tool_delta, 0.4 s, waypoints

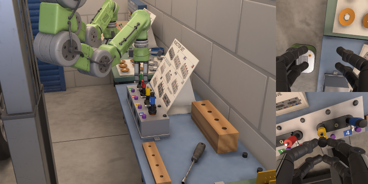R 7 478 1208, 0 100 0, -8 0 -100, 12, tips 18 -13 147, 18 16 147, -18 7 144, -18 -6 144. L -153 484 1638, 0 100 0, 96 0 27, 55, tips 18 36 147, 18 -36 146, -18 -36 147, -18 37 146. Base. Camera 682, -1 41 91, 100 2 0

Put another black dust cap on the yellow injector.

R509499513500499499488t500507497i500488496m500497499r500502499 L500500500500501501499t500500499i500500500m500500500r500500500 B499501500
